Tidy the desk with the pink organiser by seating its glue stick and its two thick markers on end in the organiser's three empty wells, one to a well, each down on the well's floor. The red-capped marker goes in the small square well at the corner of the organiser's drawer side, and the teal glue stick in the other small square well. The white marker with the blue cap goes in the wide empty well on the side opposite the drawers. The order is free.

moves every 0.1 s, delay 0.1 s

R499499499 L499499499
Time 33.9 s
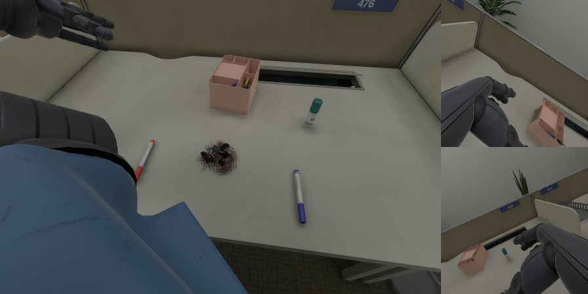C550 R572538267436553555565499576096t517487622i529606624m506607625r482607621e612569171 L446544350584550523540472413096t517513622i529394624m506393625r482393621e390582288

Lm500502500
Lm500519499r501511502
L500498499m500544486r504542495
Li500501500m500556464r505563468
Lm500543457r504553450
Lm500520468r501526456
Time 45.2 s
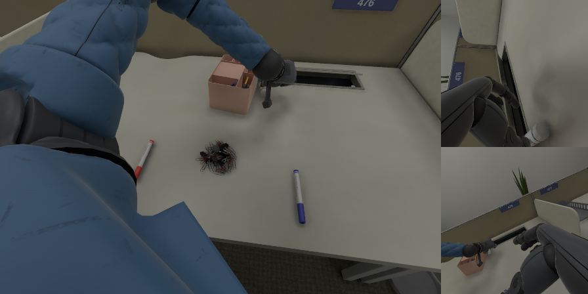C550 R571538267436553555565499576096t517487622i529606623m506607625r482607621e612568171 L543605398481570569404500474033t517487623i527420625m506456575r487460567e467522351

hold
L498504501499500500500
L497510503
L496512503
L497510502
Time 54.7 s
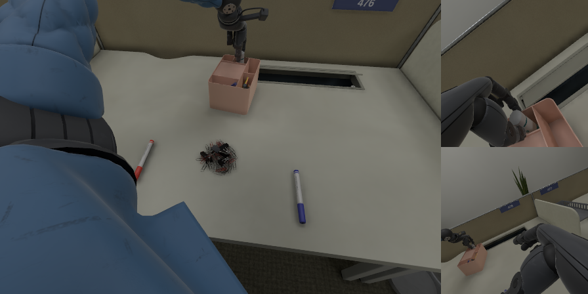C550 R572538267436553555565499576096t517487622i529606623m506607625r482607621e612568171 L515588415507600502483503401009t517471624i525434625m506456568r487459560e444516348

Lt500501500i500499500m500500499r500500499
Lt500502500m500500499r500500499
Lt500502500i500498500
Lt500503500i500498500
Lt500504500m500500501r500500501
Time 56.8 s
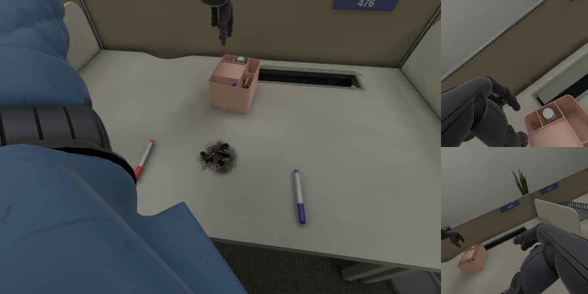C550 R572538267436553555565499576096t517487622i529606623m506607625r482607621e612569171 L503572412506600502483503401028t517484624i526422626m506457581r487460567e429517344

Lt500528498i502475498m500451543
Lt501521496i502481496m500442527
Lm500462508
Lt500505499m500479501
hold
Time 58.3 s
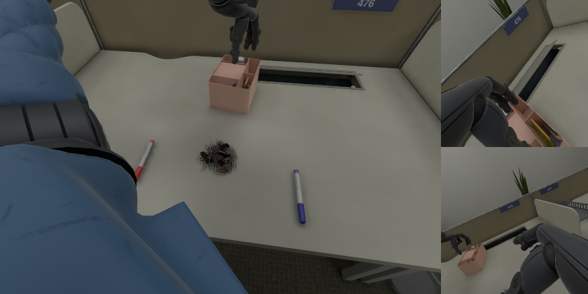C550 R572538267436553555565499576096t517487622i529606623m506607625r482607621e612569171 L518570380505600501438504422058t517494624i527417625m506422625r487460567e423521343

L523505449500523501500t500489500i499512500m500505500
L522508449500522501500t500489500i499510500m500504500
L522511449500522501500t500490500i500505500m500502500
L522515450500522501500t500500499m500503500
L522519451500522501500t500497499i500504499m500504499r500500498
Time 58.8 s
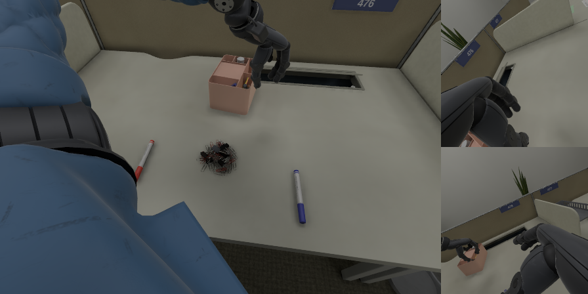C550 R572538267436553555565499576096t517487622i529606623m506607625r482607621e612569171 L531576353502600501411502455034t517480624i526429625m506430625r487460567e430515344

L521523452500521500500t500497500i500501500m500501500r500499500
L521527453499521500500t500497500i500501500m500501500
L521529454500520501500t500500501m500498501r500500501e541495508
L521531455500520501500t500499500m500499500
L519532457500519500500m500499500
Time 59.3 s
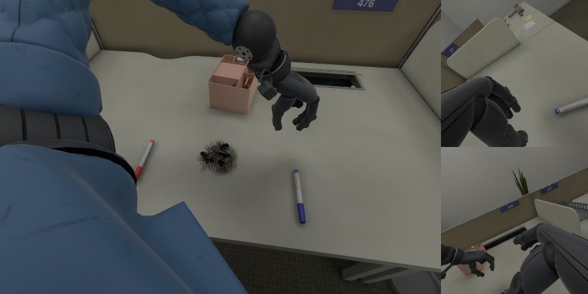C550 R572538267436553555565499576096t517487622i529606623m506607625r482607621e612569171 L542591328500600501400500492032t517478624i526430625m506430625r487460567e450510347

L517532461500518500500
L513530469500514500500
L508526482500507500500
L503519493499503499500
hold
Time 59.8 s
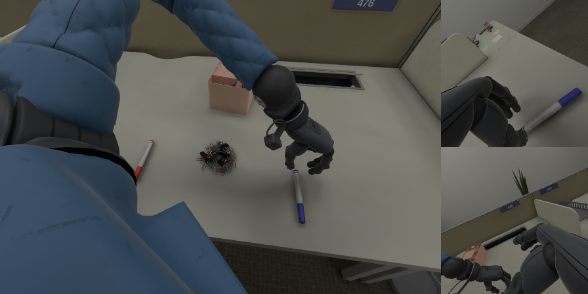C550 R572538267436553555565499576096t517487622i529606623m506607625r482607621e611568171 L548606315500600501401500513031t517477623i526430625m506430625r487460567e466517350

L499501500
hold
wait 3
L499500500
L499500501
hold
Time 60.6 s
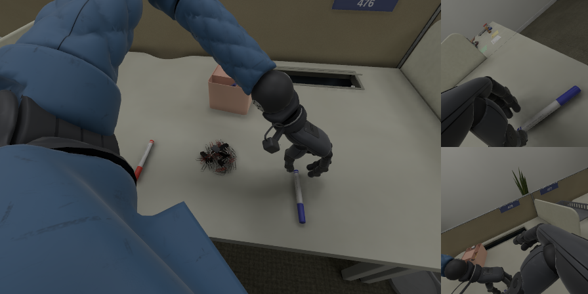C550 R572538267436553555565499576096t517487622i529606623m506607625r482607621e612569171 L548607315500600500401500513031t517477623i526430625m506430625r487460567e465518350

hold
hold
L499500499
L499502498
L499503497
L499504497500499501500
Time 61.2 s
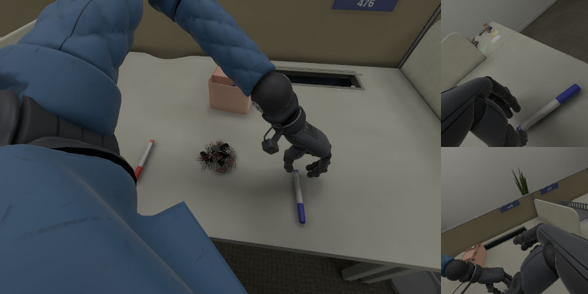C550 R572538267436553555565499576096t517487622i529606623m506607625r482607621e612569171 L548608315500600500401500513031t517477623i526430625m506430625r487460567e466519350

L499504498
L499504499501500500500
L499504499
L499504499
L499504500
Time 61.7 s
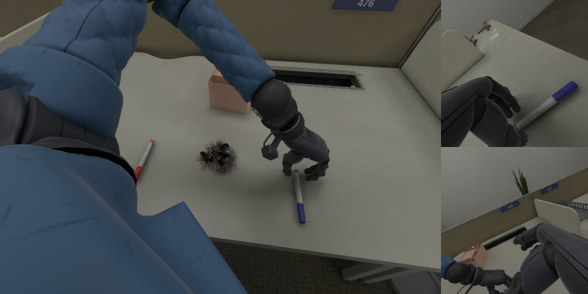C550 R572538267436553555565499576096t517487622i529606623m506607625r482607621e612569171 L548611314500600501401500513031t517477623i526430625m506430625r487460567e467521351

L499504499
L499504499
L500504500
L500504500
L499499499
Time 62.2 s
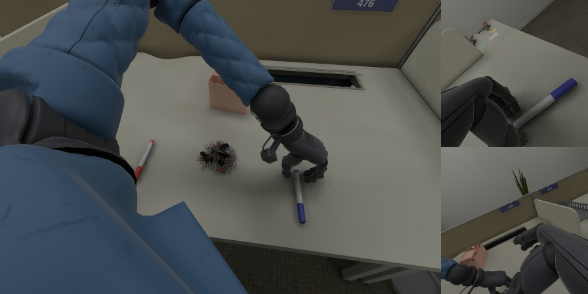C550 R572538267436553555565499576096t517487622i529606624m506607625r482607621e612569171 L548613315500600501401500513031t517478623i526431624m506430625r487460567e467523351

Lt500498500i500498500
L499499500
hold
Li500499501
hold
Lt499497500i500502500m500504500
Lt500496500i499505500m500505500
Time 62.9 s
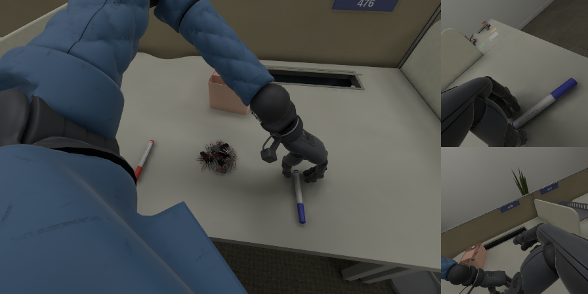C550 R572538267436553555565499576096t517487622i529606623m506607625r482607621e612569171 L548613314500600501401500513029t517476623i526430625m506430625r487460567e467523351

Lt500496500i499506500m500505500
Lt500496500m500505500
Li499506500m500505500
Lt500497500i499506500m500505500
Lt500497500i499506500m500505500
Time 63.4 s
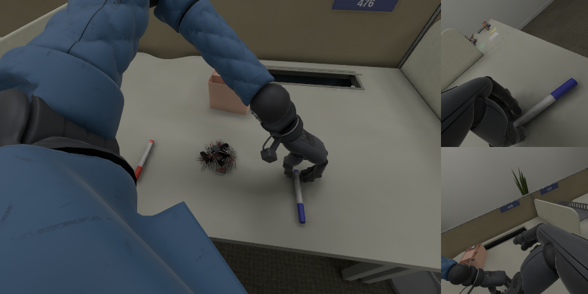C550 R572538267436553555565499576096t517487622i529606623m506607625r482607621e612569171 L548613314500600501401500513016t517470623i525437625m506438625r487460567e467523351

Lt500496500i499507499m500505500
Lt500496500i499507499m500505500
Lt500501500i499506500m500505500
Lt500497499i500502499m500501499
Lt501491497i500503498m500502498r500500498
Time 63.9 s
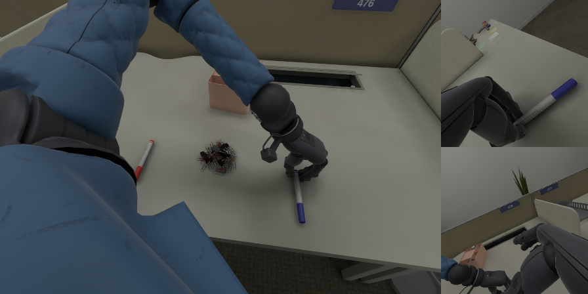C550 R572538267436553555565499576096t517487622i529606624m506607625r482607621e612569171 L548613315500600501401500513009t517469624i524444625m506444625r487460567e467523351

Lt501485495i500504497m500504497r500500497
Lt501486496
Li500506498r500500497
Lr500500497
Lm500506497
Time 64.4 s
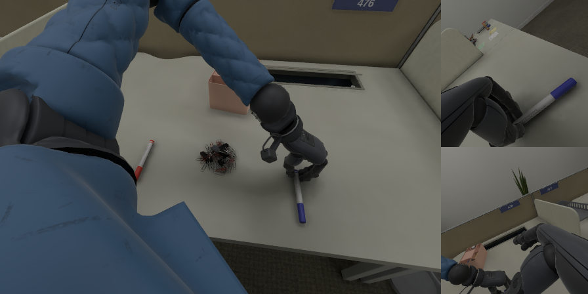C550 R572538267436553555565499576096t517487622i529606623m506607625r482607621e612569171 L548613314500600501401500513006t517466623i524443624m506444624r487460563e467523351

Lr500500497
hold
L500495499
L500483500r500499498
L502472506501501498500
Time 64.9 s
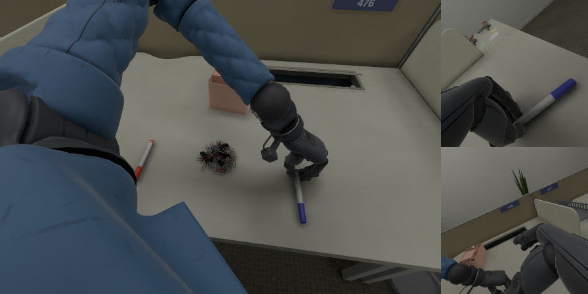C550 R572538267436553555565499576096t517487622i529606623m506607625r482607621e611569171 L548610315500600501401500513006t517466623i524443625m506444624r487459559e466520350

L508466519504503493500
L513468533507505490500r500499498
L515474544509507487500
L515479550511508486500
L511480552513508485500
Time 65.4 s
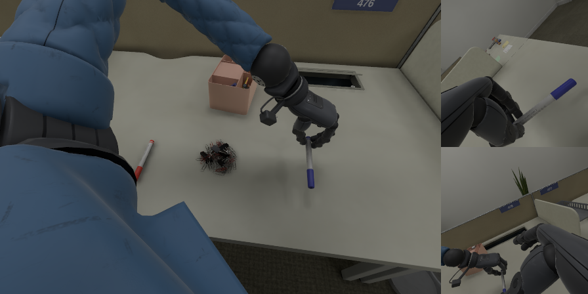C550 R572538267436553555565499576096t517487622i529606623m506607625r482607621e612569171 L555595334520597513404516524006t517466623i524443625m506444624r487458556e458512348

L508478551514508486500
L503478550515508487500
L500477550516507487500
L496476550517507487500
L492475549518507488500
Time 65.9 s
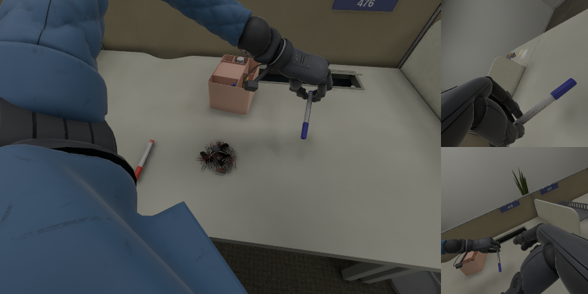C550 R572538267436553555565499576096t517487622i529606623m506607625r482607621e612569171 L558583363546582534415530544006t517466623i524443625m506444624r487458556e450512348

L489475547519506489500
L485475545520506490500
L482475543520506491500
L479474542521506491500
L475474540522506491500
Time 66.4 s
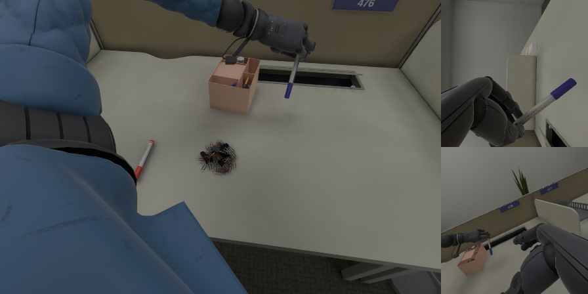C550 R572538267436553555565499576096t517487622i529606623m506607625r482607621e612569171 L550569388565555553427524565006t517466623i524443625m506444624r487458556e439518348

L472475537522506492500
L469476534523506493500
L468477531523505494500
L467482528522505494500
L470490522519504495500
